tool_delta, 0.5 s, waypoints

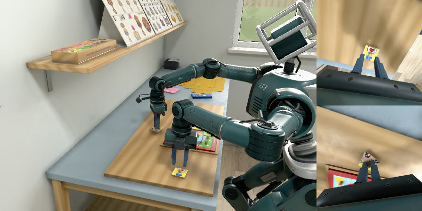R 5 582 1176, 1 100 -1, -24 1 97, 11. L 89 560 838, -1 100 0, 98 1 -22, 30. Base. Camera 1409, 1 38 93, 100 -2 0

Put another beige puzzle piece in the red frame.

R469489465500500500489 L500500499 B500500500
